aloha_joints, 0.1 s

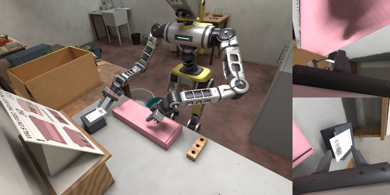R joints 21 23 -18 92 1 -55 122, 608 -281 903, 82 -12 -56, 55 -9 83, 53. L joints 58 33 -68 85 80 -51 -26, 541 43 920, 27 -61 -75, 92 40 0, 0. Torso joints 462. Base. Camera 955 456 1535, -56 -55 -62, -64 77 -11
[1.007, 0.569, -1.187, 1.475, 1.393, -0.898, -0.449, 0.00, 0.362, 0.402, -0.313, 1.604, 0.024, -0.959, 2.130, 0.48, 0.462, 0.000, 0.000, 0.000]

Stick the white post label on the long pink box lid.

[1.006, 0.569, -1.187, 1.475, 1.394, -0.898, -0.450, 0.00, 0.383, 0.389, -0.316, 1.551, 0.022, -0.928, 2.124, 0.48, 0.462, 0.000, 0.000, 0.000]
